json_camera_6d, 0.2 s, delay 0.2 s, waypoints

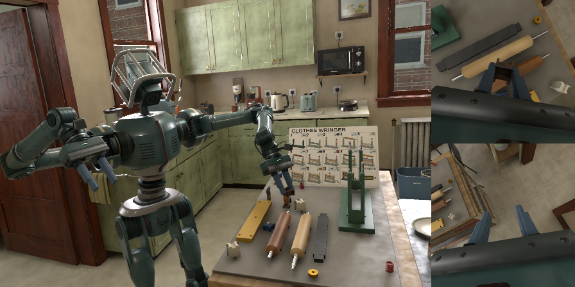R -283 98 872, 59 78 -21, -59 24 -77, 45. L 255 165 1229, 34 90 -27, -87 19 -46, 29. Base. Camera 655, -10 -97 -23
{"right": {"position": [-0.283, 0.098, 0.872], "rotation": [0.547, -0.577, -0.607, -0.594, 0.243, -0.767], "gripper": 0.045}, "left": {"position": [0.255, 0.165, 1.229], "rotation": [0.359, -0.396, -0.845, -0.868, 0.192, -0.458], "gripper": 0.029}, "base": [0.000, 0.000, 0.000]}

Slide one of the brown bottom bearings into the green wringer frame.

{"right": {"position": [-0.283, 0.097, 0.871], "rotation": [0.549, -0.579, -0.603, -0.592, 0.239, -0.769], "gripper": 0.045}, "left": {"position": [0.344, 0.092, 1.290], "rotation": [0.501, -0.424, -0.755, -0.745, 0.232, -0.625], "gripper": 0.027}, "base": [0.000, 0.000, 0.000]}
